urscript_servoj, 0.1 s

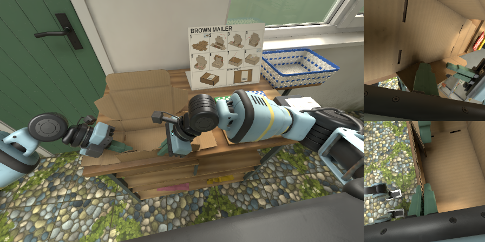R joints 95 31 -77 115 74 -64 -11, 437 13 48, 4 57 -82, 100 -1 4, 3. L joints 81 50 -59 109 100 -65 45, 462 123 45, -7 -71 -70, 3 -71 71, 0. Torso joints 357. Base. Head -10 50. Camera 206 -13 473, 63 -11 -77, -18 -98 0
servoj([1.6599, 0.5485, -1.3437, 2.0074, 1.2888, -1.1108, -0.1923]) # right
rq_move(249) # right
servoj([1.4087, 0.8736, -1.0318, 1.9026, 1.7472, -1.1331, 0.7833]) # left
rq_move(255) # left
set_torso([0.357])
set_base([0.000, 0.000, 0.0000])
set_head([-0.1785, 0.8813])

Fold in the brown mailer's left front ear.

servoj([1.6566, 0.5488, -1.3417, 2.0025, 1.2949, -1.1054, -0.1981]) # right
rq_move(254) # right
servoj([1.4680, 0.8869, -0.9861, 1.8977, 1.8062, -1.2033, 0.8025]) # left
rq_move(254) # left
set_head([-0.1767, 0.8784])
